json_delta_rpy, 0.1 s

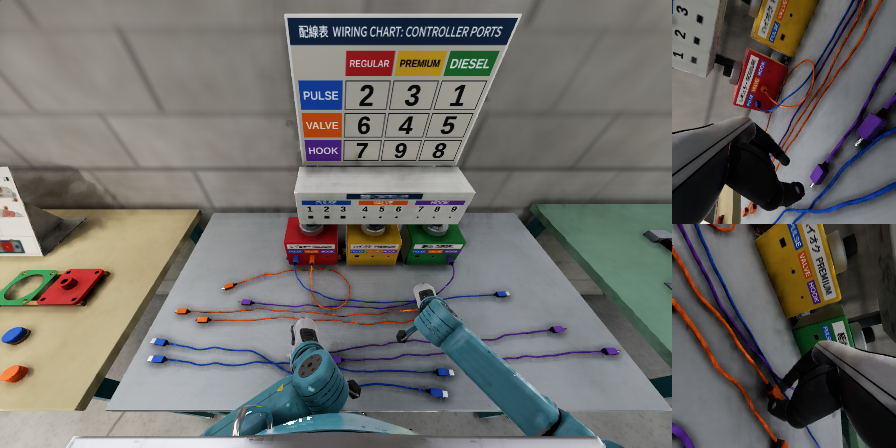R 395 -268 25, 1 -42 -91, 100 2 0, 1, tips 15 35 123, 16 60 125, 7 44 68. L 282 99 61, -3 42 -91, -100 -7 0, 16, tips 16 -25 124, 15 -69 125, 7 -44 74. Base. Head 0 46. Camera 119 0 662, 69 0 -72, 0 -100 0

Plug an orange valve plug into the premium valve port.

{"right": {"position": {"x": 1.5, "y": 1.9, "z": 10.2}, "rotation": {"roll": 0.0, "pitch": -0.1, "yaw": 3.3}, "grip": 0.00, "thumb": {"thumb_x": 0.0, "thumb_y": 1.1, "thumb_z": -0.9}, "index": {"index_x": -0.3, "index_y": -1.1, "index_z": -0.1}}, "left": {"grip": 0.16}}
